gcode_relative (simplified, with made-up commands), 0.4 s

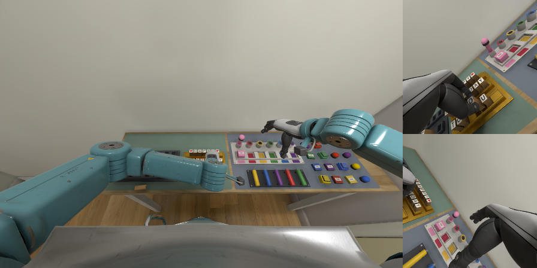R 399 -272 202, 0 -1 -100, 96 30 0, 96, tips 15 -12 123, 21 106 124, 4 106 125. L 350 -47 76, 0 0 -100, -100 -1 0, 4, tips 15 -33 124, 16 -59 125, 7 -45 63. Base. Head 0 53. Camera 115 0 625, 61 0 -80, 0 -100 0

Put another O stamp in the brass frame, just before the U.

T2 G91 G1 X-0.2 Y0.4 Z-1.9 A0.0 B0.0 C0.0 S0.0
